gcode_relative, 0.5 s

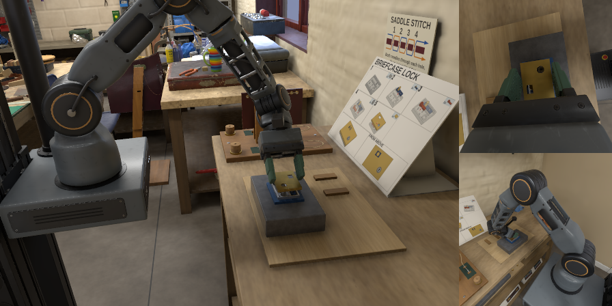R 498 -87 104, -3 -71 -71, -100 6 -2, 54. Base. Camera 268 -790 507, 13 90 -42, 98 -17 -5

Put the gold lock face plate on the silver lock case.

G91 G1 X-1.3 Y-0.9 Z-5.0 A-0.1 B0.2 C-0.1 S44.5
